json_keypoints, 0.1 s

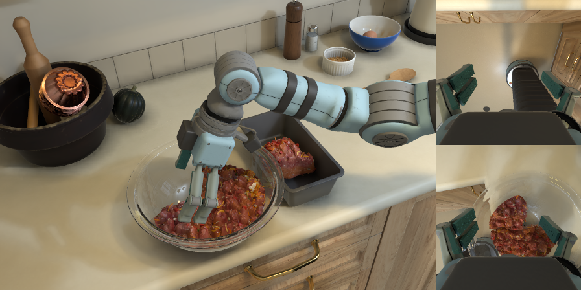R 535 -500 1052, 42 -7 -91, -18 -98 0, 116. L 552 212 1059, 0 0 -100, 0 -100 0, 120. Camera 642 3 1600, -24 -71 -66, -93 37 -6
{"right": {"points": [485.2, -491.2, 1160.9, 547.2, -432.7, 1052.4, 523.1, -566.7, 1051.8]}, "left": {"points": [552.1, 211.7, 1178.6, 552.3, 141.8, 1058.6, 552.3, 281.8, 1058.7]}}

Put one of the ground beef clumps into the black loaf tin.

{"right": {"points": [490.9, -498.2, 1156.5, 556.9, -443.1, 1048.6, 528.0, -576.2, 1048.9]}, "left": {"points": [552.0, 211.8, 1178.7, 552.0, 141.9, 1058.7, 552.0, 281.9, 1058.7]}}
